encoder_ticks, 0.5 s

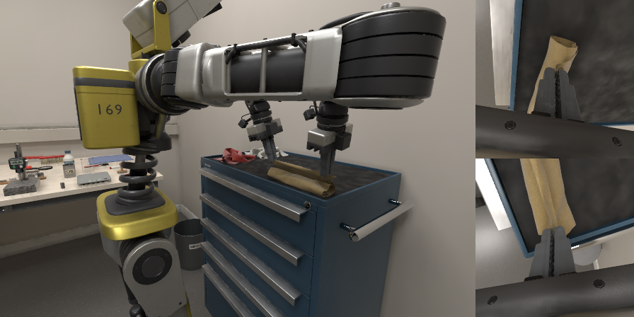R joints 81 77 -82 123 -94 75 -44, 397 -282 465, 22 17 -96, 98 -3 22, 2. L joints 117 1 -116 102 -82 52 9, 389 -84 468, 22 -17 -96, 97 5 22, 3. Torso joints 484. Base. Camera -117 -626 614, 55 81 -20, 83 -56 0
2974,2926,1118,3444,981,2901,1549,2,3379,2057,724,3212,1116,2642,2154,3,484,0,0,2048

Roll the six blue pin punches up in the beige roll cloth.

2906,3002,1081,3546,823,2762,1622,3,3402,1982,658,3293,922,2599,2407,5,484,0,0,2048
